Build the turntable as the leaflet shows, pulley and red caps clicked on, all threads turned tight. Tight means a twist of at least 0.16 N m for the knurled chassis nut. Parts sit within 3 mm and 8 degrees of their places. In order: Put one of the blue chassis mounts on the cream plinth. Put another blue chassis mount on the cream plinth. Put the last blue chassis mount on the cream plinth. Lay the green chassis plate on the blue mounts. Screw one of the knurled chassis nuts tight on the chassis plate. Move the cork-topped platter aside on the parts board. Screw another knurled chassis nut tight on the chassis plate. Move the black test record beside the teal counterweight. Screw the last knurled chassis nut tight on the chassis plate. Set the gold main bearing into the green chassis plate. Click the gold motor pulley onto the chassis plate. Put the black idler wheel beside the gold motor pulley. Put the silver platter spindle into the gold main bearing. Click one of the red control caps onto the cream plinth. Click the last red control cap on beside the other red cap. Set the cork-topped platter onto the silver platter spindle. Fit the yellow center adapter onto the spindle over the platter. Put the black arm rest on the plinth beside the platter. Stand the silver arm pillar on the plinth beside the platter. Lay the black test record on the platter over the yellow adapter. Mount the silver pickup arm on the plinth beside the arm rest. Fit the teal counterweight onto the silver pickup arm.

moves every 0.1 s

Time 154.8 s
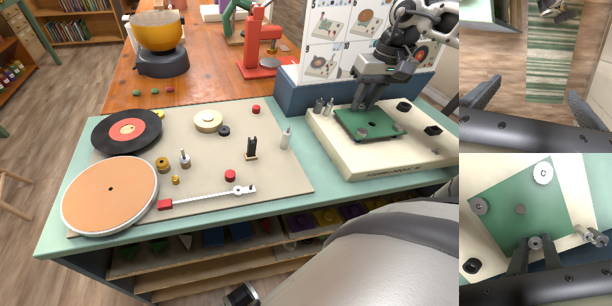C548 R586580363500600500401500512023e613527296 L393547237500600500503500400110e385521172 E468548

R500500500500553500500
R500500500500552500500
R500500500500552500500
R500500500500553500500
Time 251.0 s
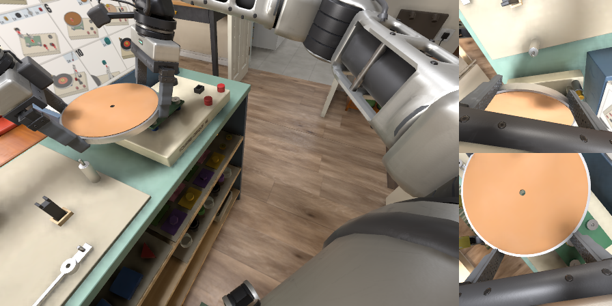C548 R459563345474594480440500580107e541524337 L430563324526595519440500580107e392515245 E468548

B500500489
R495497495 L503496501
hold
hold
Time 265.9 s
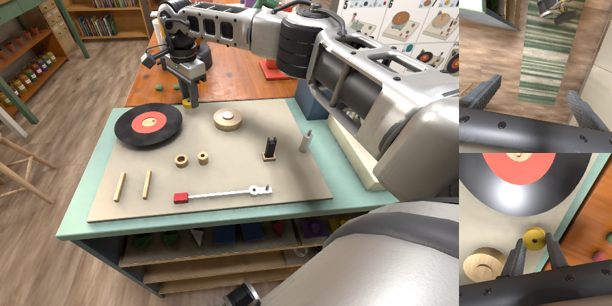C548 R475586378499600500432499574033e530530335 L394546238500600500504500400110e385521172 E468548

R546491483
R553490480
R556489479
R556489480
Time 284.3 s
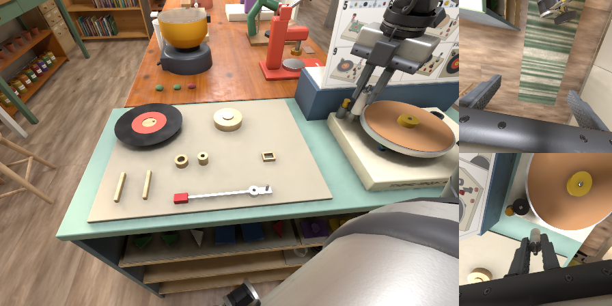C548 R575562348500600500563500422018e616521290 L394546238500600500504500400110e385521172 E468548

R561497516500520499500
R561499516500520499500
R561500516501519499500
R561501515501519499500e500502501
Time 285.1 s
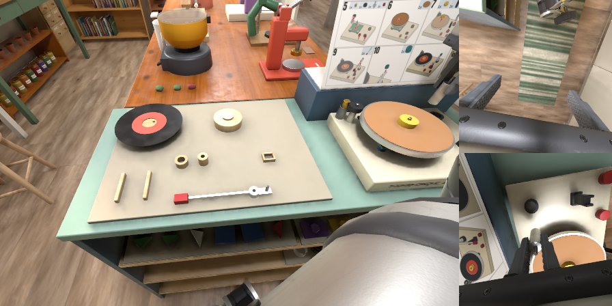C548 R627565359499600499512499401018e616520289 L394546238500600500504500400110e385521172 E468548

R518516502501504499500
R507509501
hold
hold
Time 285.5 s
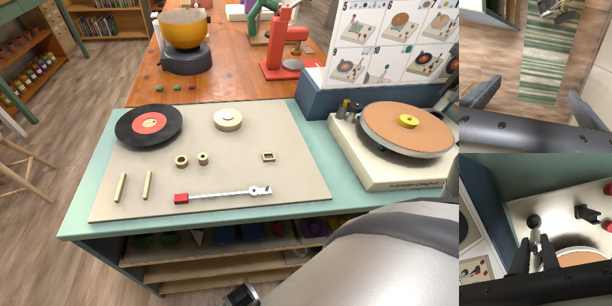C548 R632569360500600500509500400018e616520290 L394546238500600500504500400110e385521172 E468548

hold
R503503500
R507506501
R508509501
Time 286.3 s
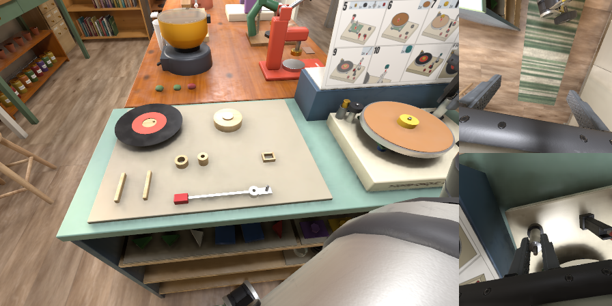C548 R636575360500600500509500400018e615521291 L394546238500600500504500400110e385521172 E468548

hold
hold
R500502500
R500505500
R500506500
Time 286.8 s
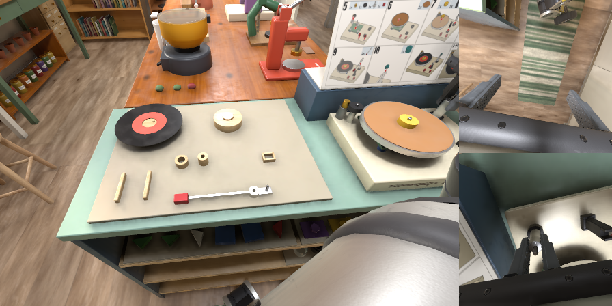C548 R636576360500600500509500400018e615521291 L394546238500600500504500400110e385521172 E468548

R500506500500500500510
R500504500500500500508
hold
hold
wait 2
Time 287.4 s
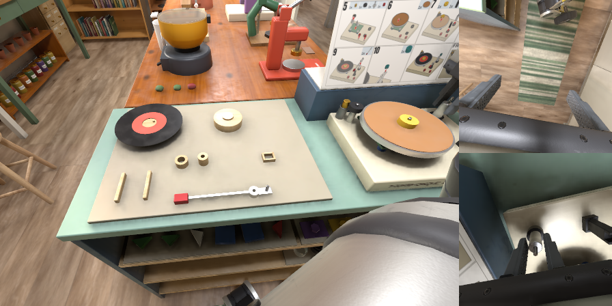C548 R636578360500600500509500400026e615521291 L394546238500600500504500400110e385521172 E468548

R500491500
R498482500
R485477499
R470476497500499500500e503498491
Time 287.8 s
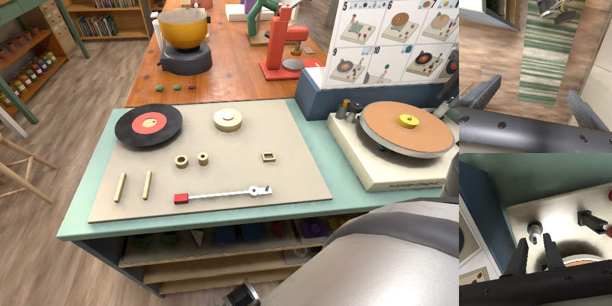C548 R633572360500600500509500400026e615520290 L394546238500600500504500400110e385521172 E468548

R454483495e504499489
R443492494e503498492
R438497494499499501500e501498497
R437498493499498501500e500503501 L500501501
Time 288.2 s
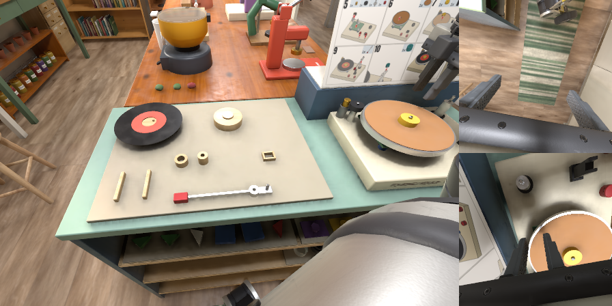C548 R610566358500600500511500401026e617519286 L394546238500600500504500400110e385521172 E468548

R437497494 L502502507500498499500
R437497494500499501500 L505505515500496498500
R437498494499499502500 L510510530500492497500
R437499495499498502500 L514513542501489496500
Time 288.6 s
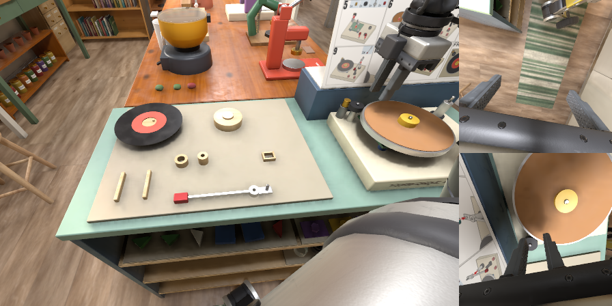C548 R583564355500600500512500401026e615521291 L396548245503600500510500401110e383517178 E468548

R437500497499497502500 L516516550501487495500
R437501499500497502500 L517517553502486495500
R437503501500496502500 L518517554502486495500
R437505503499494502540 L518517555502486495500e499487546
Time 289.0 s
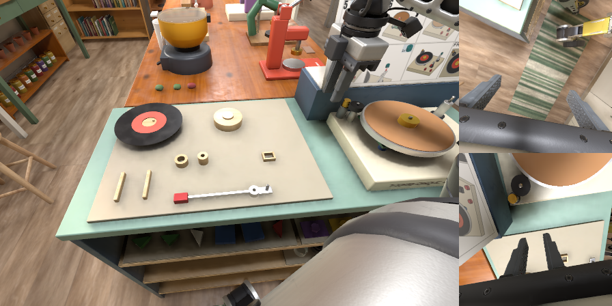C548 R555565354498600500517500402026e607527306 L404555267510599503530500405110e380510197 E468548

R438507505499493503540 L518518555503488496500e502489547
R439508508499493504540 L518518555503489497500
R440510510499492504540 L518517554502490497500
R440512511499491504529e456513530 L518517555502492497500
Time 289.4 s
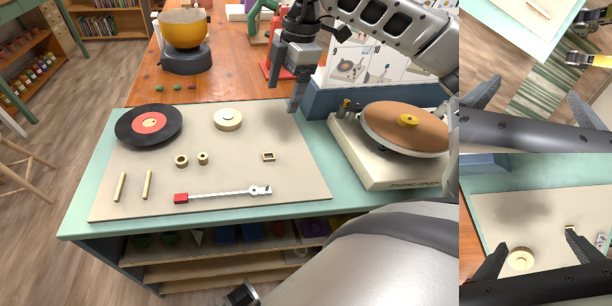C548 R528569357493600497528499404107e590535323 L411564291515599507546499411110e382507218 E468548

R440513512499491504500e455509526 L518517555503493498500
R440512513499491504500 L518517555503494498500
R440513514499491504500 L517517555502496499500
R441513513499490504500 L517517555501498499500e528509550
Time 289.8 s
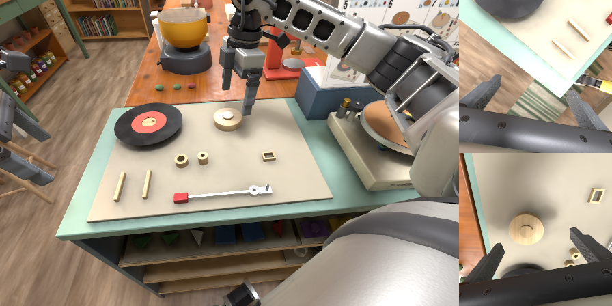C548 R501574363489599493541499409110e568538333 L419571315517598510554500416110e390511240 E468548

R441513513499490504500 L518517555501498500500
R441512514499492504500 L518517554502498500500
R444512514499493504500 L516516551
R450510513500494503500 L514515546501499500500
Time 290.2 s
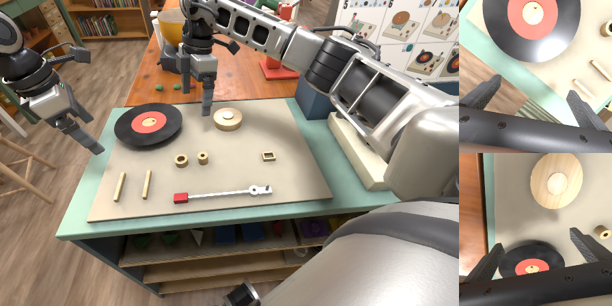C548 R475579368485598489553499415110e543539336 L427579338517598511555500417110e406518261 E468548

R465510510500496502500 L511513532501499500500
R481510506 L506511517
R492507504 L501506507
L500502503
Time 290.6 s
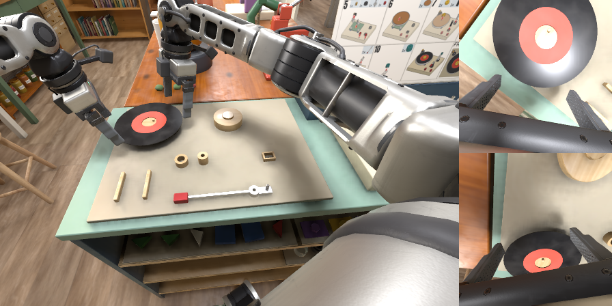C548 R464583371484598488556499417110e531539334 L430583347518598512556500417110e417523269 E468548

hold
R501500500
hold
R500501500 L499501500
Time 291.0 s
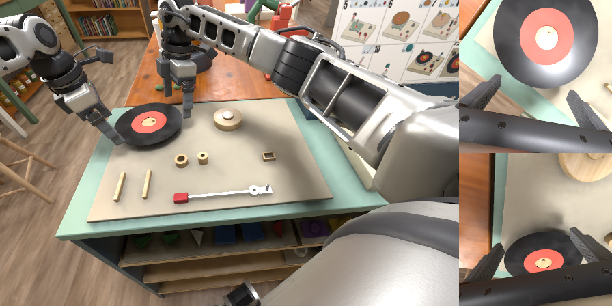C548 R465583371483598488556500417110e531539334 L430583348517598512556500417110e417524269 E468548

R499505499 L501505500
R498511498500500500496 L503511501500500500496
R496513497 L505513502
R494512496 L506512504
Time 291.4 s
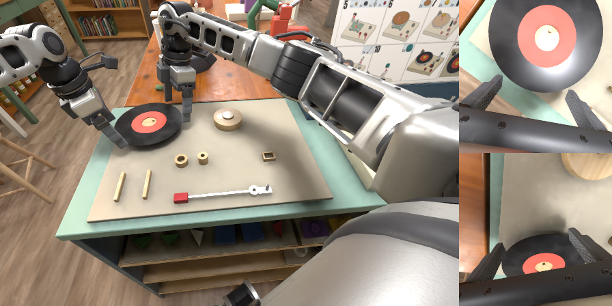C548 R464587370483598488556500417106e531541334 L431587348517598512556500417106e418526270 E468548

R494508496 L507508504
R494503496 L507503504
R496500497 L504499503
hold
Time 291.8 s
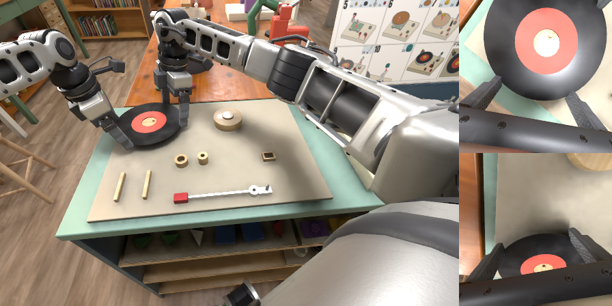C548 R462589369484598488556499417106e529541334 L433589349517598512556500417106e421527271 E468548

hold
L503500501
R498499499 L502499501
R498494499 L502494500
R499487497 L503487499
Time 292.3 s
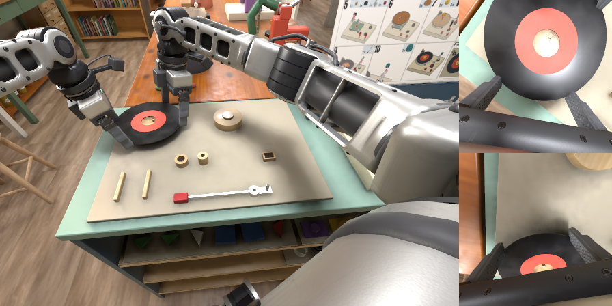C548 R462588369484598488556499417106e529541334 L433588349517598512556500417106e421527271 E468548

R502477490500499501500 L506478492500499500500e487480491
R506470482500498501500 L510470483
R508466476500497501500 L513466476501498499500
R509465474499497501500 L514465474501498499500
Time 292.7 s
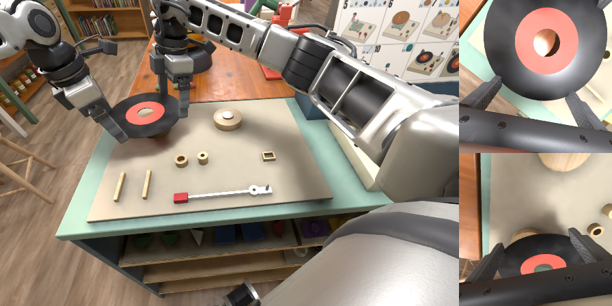C548 R465575361484598489558500418106e536538335 L437575341516598513559501419106e412517265 E468548

R509466474499497500500 L514466474500498499500
R508469477499497500500 L514469476500498499500
R505477482 L510477482
R503486488e507492501 L507486489e497488494
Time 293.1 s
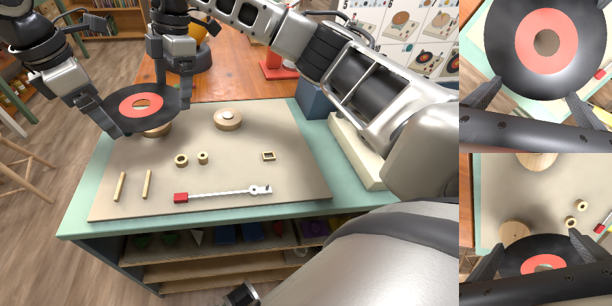C548 R469564353484598488560500420106e541535337 L441564332516598514561501421106e406508258 E468548

R501493494 L505493496499500499500
L503497499
hold
hold
R499499498500499501500 B500500498
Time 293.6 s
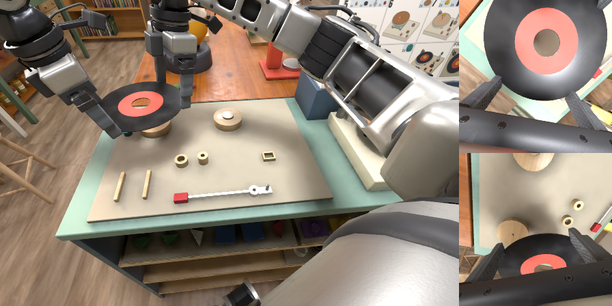C548 R469563353484598488560499420106e542533337 L441563332516598513561501421106e406506258 E468548

B500500492
B500500483
B500500473
L503499501 B500500464
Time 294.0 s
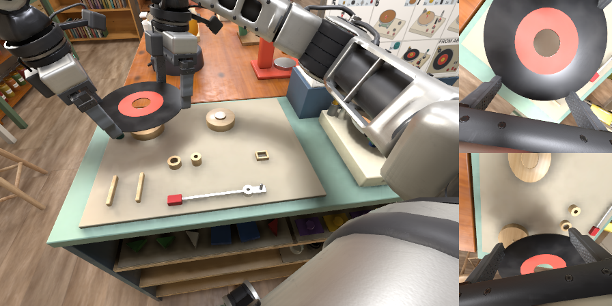C548 R469563352484598488560500420106e542533337 L441563331516598513561500421106e406506258 E468548

R500499499 B500500456
B500500449
B500500443
B500500437
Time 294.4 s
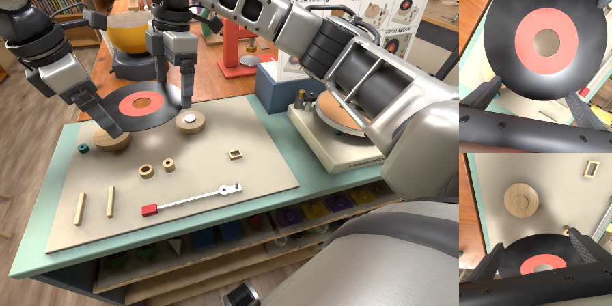C548 R469563353484598488560500420106e542533337 L442563332516598513561500421106e406506258 E468548

B500500431
L502499501 B500500427
R499500499 B500500424
L502500501501501499500 B500500421
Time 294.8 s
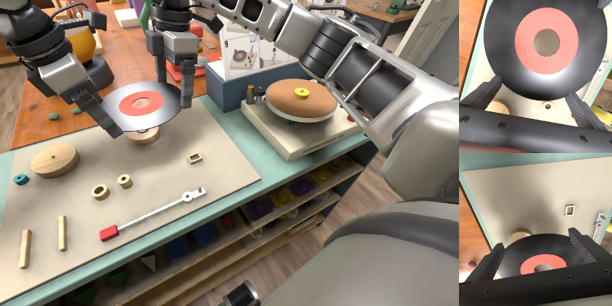C548 R469563353484598488560500420106e542533337 L442563332516598512561500421106e406506258 E468548

B500500420
R499499498 B500500420
B500500421
B500500423
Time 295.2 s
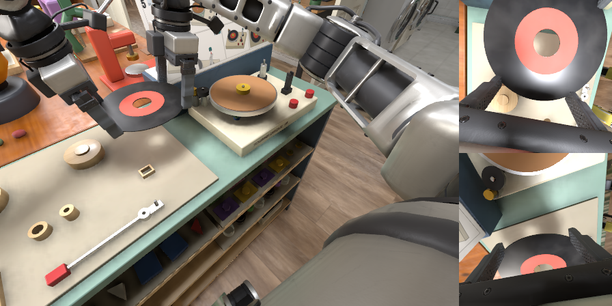C548 R470563353484598488560500420106e542533337 L442563332516598513561500420106e406506258 E468548

B500500426
B500500430
B500500435
B500500441
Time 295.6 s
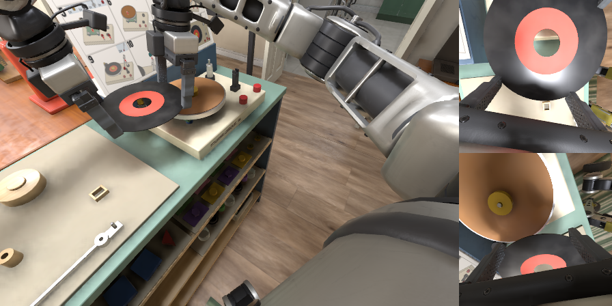C548 R470563353484598488560500420106e542533337 L442563332516598513561500420106e406506258 E468548

L501499500 B500500447
B500500455
R498499498 B500500463
B500500471
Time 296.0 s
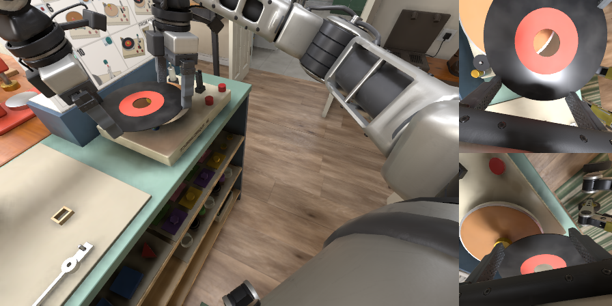C548 R469563353484598488560500420106e542533337 L442563332516598513561500420106e406506258 E468548

L501499500 B500500480
R497499498 B500500489
L500499500
L501499500500500499500
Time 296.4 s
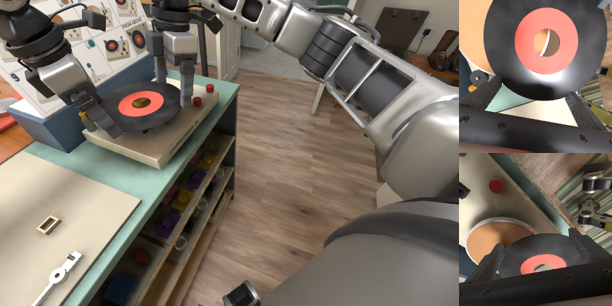C548 R469563353484598488560500420106e542533337 L441563331516598513561500420106e406506257 E468548

hold
hold
R497500505 L497500505500499500500
R493500512500499500500 L494500511
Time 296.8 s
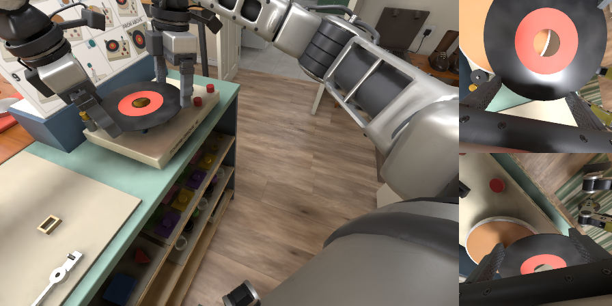C548 R469563353484598488560500420106e541533337 L441563332516598513561500421106e406506258 E468548

R486500523500498500500 L488500520500498500500
R481499531500496500500 L484500528500497500500
R481500532500496500500 L484500530500497500500
R482500530501497500500 L485500528501497500500
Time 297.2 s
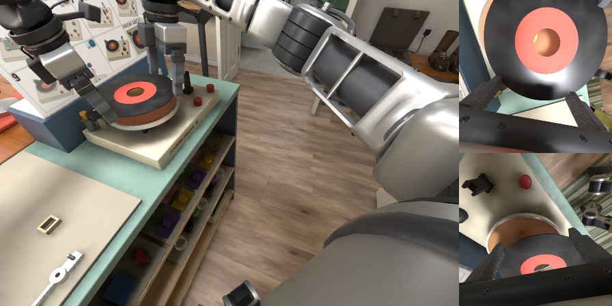C548 R462563365485598486564499423106e528528335 L435563343516598512564500423106e414510265 E468548

R486502523501498501500 L489502521501497500500
R492507513 L494507512
R497508505501499500500 L498508505
hold
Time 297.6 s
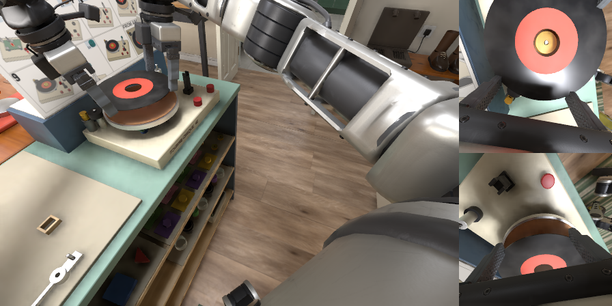C548 R458565372485598487565499424106e518525331 L432565349515598513566500425106e420514269 E468548

R499500500
L500500501
L500500501
hold
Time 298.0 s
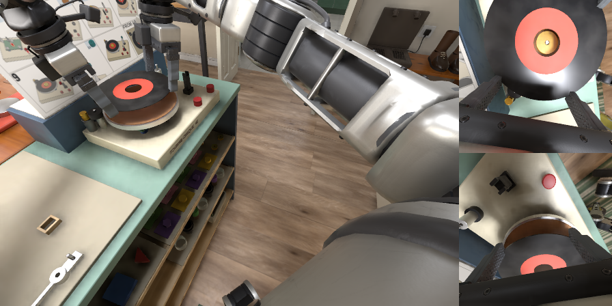C548 R458566372485598487566500425106e518525331 L431566349515598514566500425106e420515269 E468548

hold
R501504500 L502504501
R503508501 L503508501
R504513501 L504512501
R503514501 L504514501
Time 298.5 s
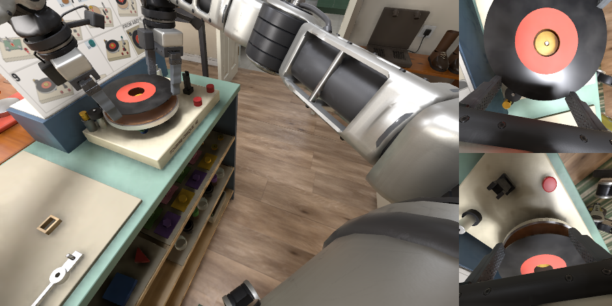C548 R459569372485598487566500425106e520527332 L433569349515598514566500425106e420516270 E468548

R502512500 L502513501
R501509500 L501509500
hold
L500501500
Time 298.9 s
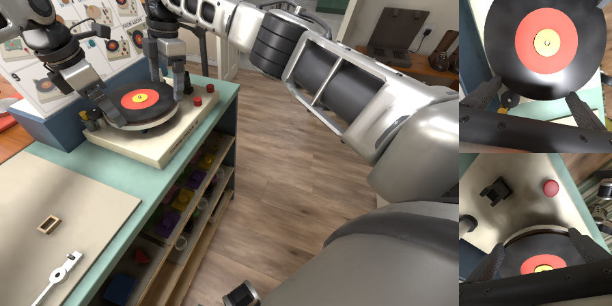C548 R459573372485598487566500425106e521530332 L433573349515598514566500425106e420518270 E468548

hold
hold
R500503500 L500502500
R500505500500500500504 L500504500500500500504
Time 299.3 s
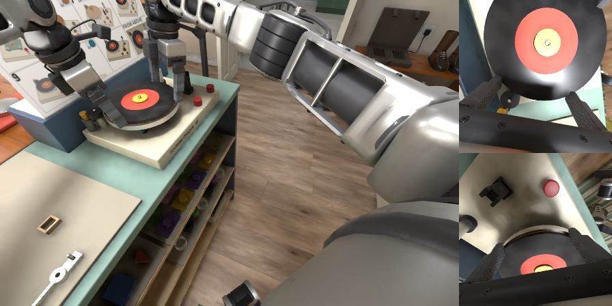C548 R459574372485598487566500425106e521530332 L433573349515598514566500425109e420518270 E468548

L499504500
R502501501 L498502499
R502501502 L498501498
R502501502 L498500498
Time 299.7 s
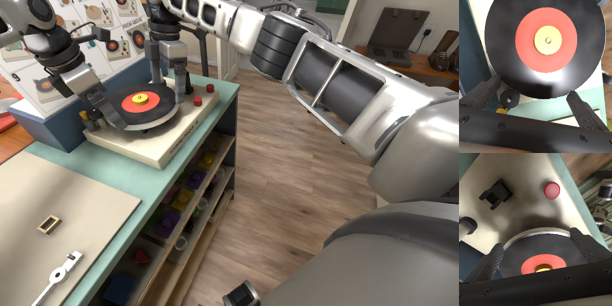C548 R460574373485598487566500425110e521530332 L433574349515598514566500425110e419519270 E468548

R502500502 L498500499
R502500502 L498500499e499496499
hold
hold
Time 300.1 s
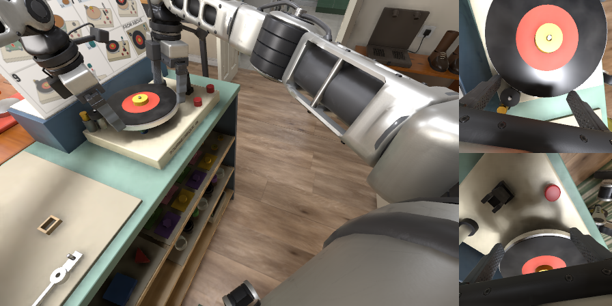C548 R460574374485598487566500425110e521530332 L432574349515598514566500425110e418518269 E468548

hold
R501496501 L499496499
R502492501 L498492498
R502491501 L497490498
R502491501500499500460 L498492497
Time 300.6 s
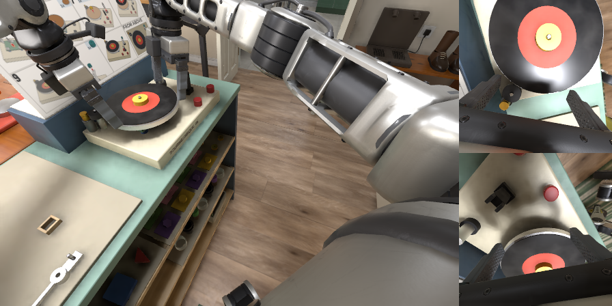C548 R461572374485598487566500425110e521529333 L431571348515598514566500425110e418516268 E468548

R500493498500495500460 L497494492
R498494491500488500460 L495495485
R496493480501478499462 L489493472
R494491471502468499500 L486491459499501500500
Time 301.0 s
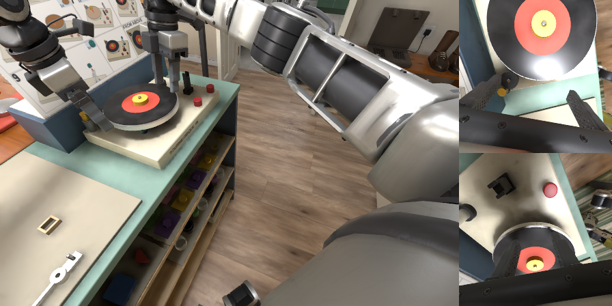C548 R460569370488598485579500438037e521528332 L429569341515598514566500425110e409513262 E468548

R493491464502462499500 L483489450e460482457
R493492460503459499500 L482489447499502500500e464483453
R492496458503459499500 L482488446
R491501458502459499500 L482488446499501500500
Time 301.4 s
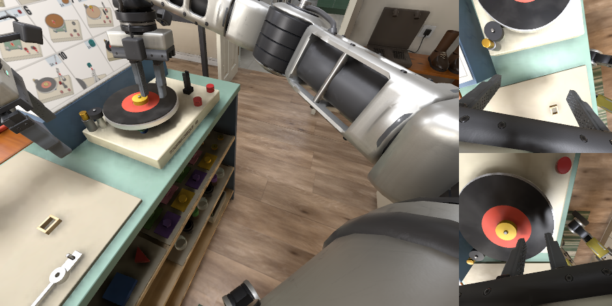C548 R457565353499599486600500495032e522528333 L421563318515598513564501424110e392506242 E468548

R490504458502458500500 L481488445499501500500
R489505459502458501500e498479499 L481488445499502500500e487498471
R489506459502459501500 L481488446499503500500e485498449
R490506460501459501500 L481488445499504500500
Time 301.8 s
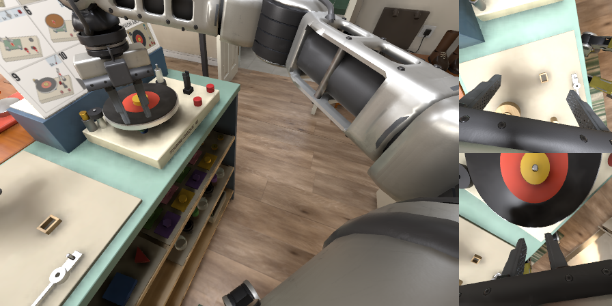C548 R453567334506599492583499556032e520523332 L413558295514598512562501422110e383505219 E468548

R488508459501458502500 L481489445498507501500
R488508460501459502500 L482489446497510502500
R488509459501459502500 L482488446497513503500
R488509459500458502500 L481488445497515504500
